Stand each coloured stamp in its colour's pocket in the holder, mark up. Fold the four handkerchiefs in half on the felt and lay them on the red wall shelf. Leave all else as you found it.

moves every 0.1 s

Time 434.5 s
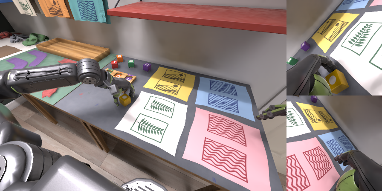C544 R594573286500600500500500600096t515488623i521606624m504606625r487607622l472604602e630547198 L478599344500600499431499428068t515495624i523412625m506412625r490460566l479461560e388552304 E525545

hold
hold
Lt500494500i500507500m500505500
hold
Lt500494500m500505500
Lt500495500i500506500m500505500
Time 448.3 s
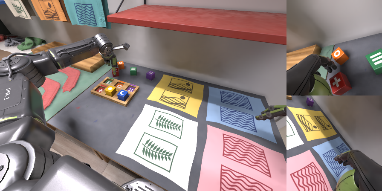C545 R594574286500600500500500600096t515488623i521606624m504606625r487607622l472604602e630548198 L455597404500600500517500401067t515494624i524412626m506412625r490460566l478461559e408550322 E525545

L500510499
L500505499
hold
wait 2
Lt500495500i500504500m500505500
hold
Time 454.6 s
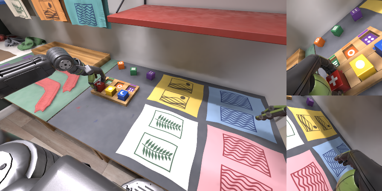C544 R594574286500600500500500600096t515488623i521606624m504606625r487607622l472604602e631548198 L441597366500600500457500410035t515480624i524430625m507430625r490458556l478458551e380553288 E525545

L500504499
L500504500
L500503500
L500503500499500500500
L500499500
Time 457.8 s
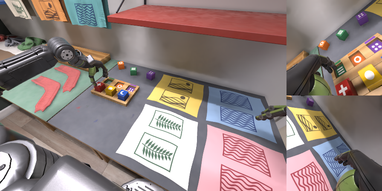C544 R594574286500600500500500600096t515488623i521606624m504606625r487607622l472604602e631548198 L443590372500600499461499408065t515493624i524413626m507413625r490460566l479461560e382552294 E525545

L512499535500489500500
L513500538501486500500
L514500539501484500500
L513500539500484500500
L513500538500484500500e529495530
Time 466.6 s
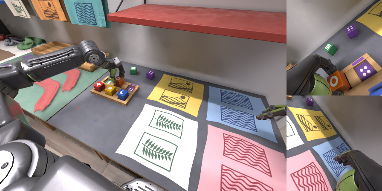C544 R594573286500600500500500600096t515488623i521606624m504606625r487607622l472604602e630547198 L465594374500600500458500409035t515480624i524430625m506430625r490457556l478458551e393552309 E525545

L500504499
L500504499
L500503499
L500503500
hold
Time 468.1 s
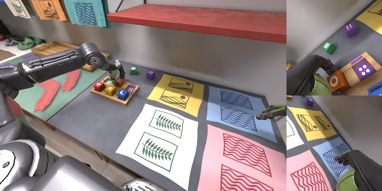C544 R594573286500600500500500600096t515488623i521606624m504606625r487607622l472604602e630547198 L465596374500600500458500409038t515482624i524429625m506429625r490457556l478458551e393553309 E525545

Lt500505500i500495500m500495500
Lt500506500i500492500m500492500r500501504l500501503
Lt500503500i500494500m500494500
Lm500497500r500502507l501502506
Lt500499500l500501503
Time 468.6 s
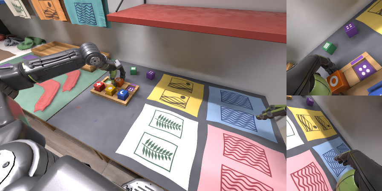C544 R594573286500600500500500600096t515488623i521606624m504606625r487607622l472604602e630547198 L465596374500600500458500409050t515486624i524421625m506421625r490459560l478460554e393553309 E525545

L500499499r500500504
Lr500500502l500500502
Lr500500502
hold
Lr500500502l500500502
L500496500
L500492500t500502500i500498500m500498500
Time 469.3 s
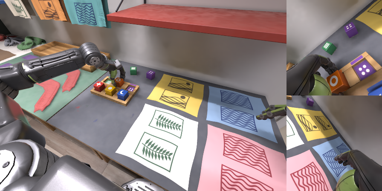C544 R594573286500600500500500600096t515488623i521606624m504606625r487607622l472604602e630547198 L465596374500600500458500409050t515486624i524421626m506421625r490459566l478461559e393553309 E525545

L501487501l501500501
L503483503500500501500t500503500i500497500m500497500
L507485510501498501500t500506500i500493500m500493500
L511490518501496500500t501503500i500497500m500497500
L514496524500492500500t501506500i500494500m500494500
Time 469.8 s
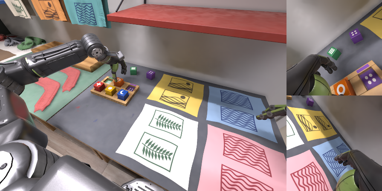C544 R594573286500600500500500600096t515488623i521606624m504606625r487607622l472604602e630547198 L468589379500600500461500408061t515491624i524415626m506415625r490459566l479461560e397551314 E525545

L515500528500488500500i500497500
L516501529500486500500
L516501528500486500500
L517500528501486500500e532496521
L517500528501485500500e533496519
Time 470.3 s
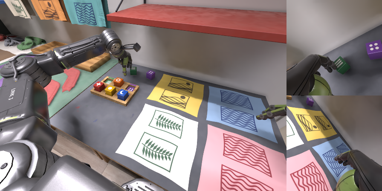C545 R594573286500600500500500600096t515488623i521606624m504606625r487607622l472604602e630547198 L477590395500600499485499401068t515495625i524412626m506412625r490459566l479461560e413551326 E525545

L515500526501487500500e531496516
L513501523501491500500
L510499518501494500500
L506500510
L502499504
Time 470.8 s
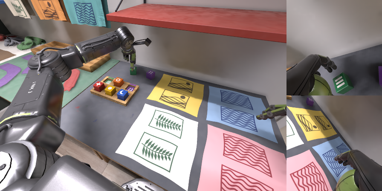C545 R593573285500600500500500600096t515488623i521606624m504606625r487607622l472604602e630547198 L483591406499600500501500400068t515495625i524412626m506412625r490459566l479461560e426549332 E525545

L500499501
hold
hold
L499503499
L499507499
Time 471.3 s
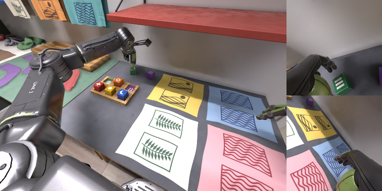C545 R594573285500600500500500600096t515488623i521606624m504606625r487607622l472604602e630547198 L483592407499600500500500400068t515495625i524412626m506412625r490459566l479461560e426550332 E525545

L499511500
L499514500500501499500
L499513499
L499509499500500500500
hold
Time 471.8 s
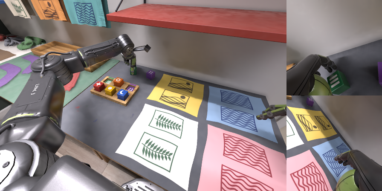C545 R594573285500600500500500600096t515488623i521606624m504606625r487607622l472604602e630547198 L483598407500600500500500400068t515495625i524412626m506412625r490459566l479461560e425553332 E525545

L500500499
hold
hold
Lt500495500i500504500m500505500
hold
Lt500495500i500504500m500505500
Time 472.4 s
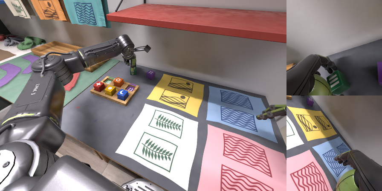C545 R594573285500600500500500600096t515488623i521606624m504606625r487607622l472604602e630547198 L483598407500600500500500400060t515491625i524415626m506416625r490459566l479461560e425553332 E525545

Lt500496500i500505500m500505500
Lt500496500m500505500
Lt499496500i500505500m500505500
Lt499496500i500505500m500505500
Lt500496500i500505500m500505500
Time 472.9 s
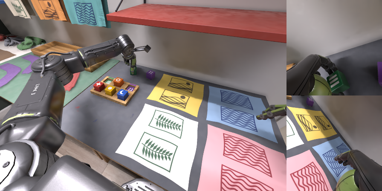C545 R594573285500600500500500600096t515488623i521606624m504606625r487607622l472604602e630547198 L483598407500600500500500400049t515486625i524422626m506422625r490459566l479461560e425553332 E525545

Lt500496500i500506500m500505500
Lt500496500i500506500m500505500
Lt500496500i500506500m500505500
Lt500496500i500506500m500505500
Lt500499500i500501500m500501500
Lt501493499i499503499m500502499r500500499l500500499
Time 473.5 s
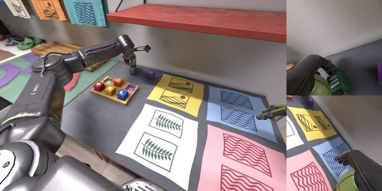C545 R594573286500600500500500600096t515488623i521606624m504606625r487607622l472604602e630547198 L483598407500600500500500400037t515482625i524430626m506429626r490459566l479461560e425553332 E525545

Lt501485497i499506498m500505498r500500497l500500497
Lt501481496i499509498m500508497
Lr500500497l501500497
Lt501482496i499510498m499509497r500500497l501499498
Lr500500497l501499498
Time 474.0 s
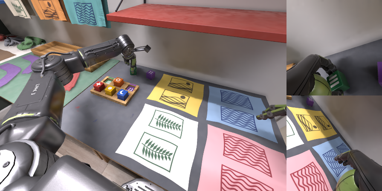C545 R594573285500600500500500600096t515488623i521606624m504606625r487607622l472604602e630547198 L483598407500600500500500400035t515480624i524430625m507430625r490459563l479460556e425553332 E525545

Lt502482496r500500497l500500498
hold
Lr500500497l500500498
L499495499
L498491499
L495485496r499499498l500499498
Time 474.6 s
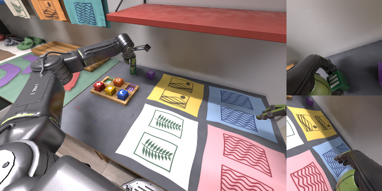C545 R594573285500600500500500600096t515488623i521606624m504606625r487607622l472604602e630547198 L483597407500600500500500400035t515480624i524430625m506430625r491460558l479460553e425552332 E525545

L490482493500501500500
L481483489500504500500
L473487485500508500500r500499499l500499499
L467493483500511500500
L465497483500513500500
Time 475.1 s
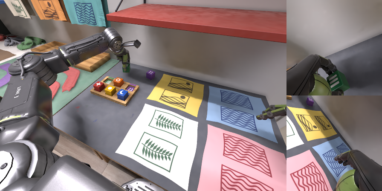C545 R594573285500600500500500600096t515488623i521606624m504606625r487607622l472604602e630547198 L471590400500600500489500401035t515480624i524430625m506430625r490458556l478458551e412551325 E525545

L466499482500514500500
L467499479500515500500
L470499475499514500500
L474499472499512500500
L478501474500509500500
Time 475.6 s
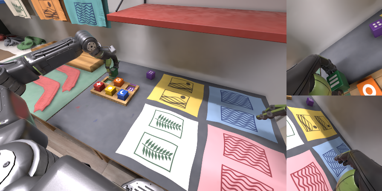C545 R594573286500600500500500600096t515488623i521606624m504606625r487607622l472604602e630547198 L455590388500600500464500407035t515480624i524430625m506430625r490458556l478458551e395552311 E525545

L482502479500507500500
L488502487
L493502494
hold
hold
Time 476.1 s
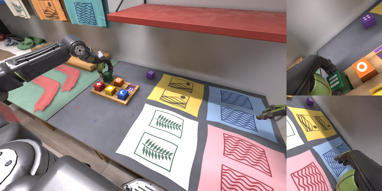C544 R594573286500600500500500600096t515488623i521606624m504606625r487607622l472604602e631547198 L449592382500600501458500409035t515480624i524430625m506430625r490458556l478458551e389553304 E525545

hold
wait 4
L501499499
L501500499
L501502499
L500504499500500499500
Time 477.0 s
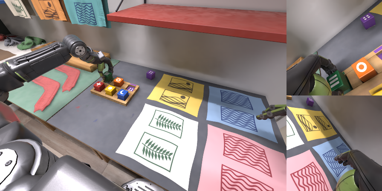C544 R594573286500600500500500600096t515488623i521606624m504606625r487607622l472604602e631547198 L449592382500600500458500409035t515480624i524430625m506430625r490458556l478458551e389553304 E525545

L500504500
L500504500
L501504499
L500504499
L500504500
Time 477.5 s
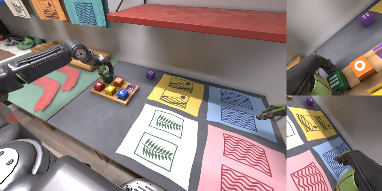C545 R594573286500600500500500600096t515488623i521606624m504606625r487607622l472604602e630547198 L449595382501600500458501409035t515480624i524430625m506430625r490458556l478458551e389553304 E525545

L500504500
L501504499
L501503499
L500502499
L500499499
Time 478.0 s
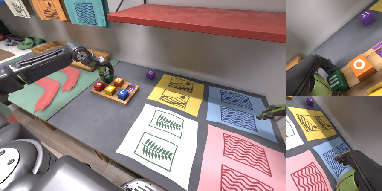C544 R594573286500600500500500600096t515488623i521606624m504606625r487607622l472604602e631547198 L449596382501600501458501409035t515480624i524430625m506430625r490458556l478458551e389553304 E525545

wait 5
Lt500489498i499506499m500505499r500499500
Lt500498500i500501500m500501500r500499500
Lt500502500i500498500m500498500r500501500
Lt500504500i500496500m500496500r500501500
Lt500506500i500491500m500493500r500501501l500501501
Lm500493500r500502503
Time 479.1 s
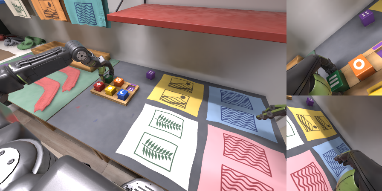C544 R594573286500600500500500600096t515488623i521606624m504606625r487607622l472604602e631547198 L449596382501600500458501409044t515484624i524425626m506425625r490459556l478458551e389553304 E525545

Lt500502500i500496500m500496500r500501506l501502505
Ll500501504
Lt500499500r500500503l501501506
Lr500500502
Lr500500502l501501503
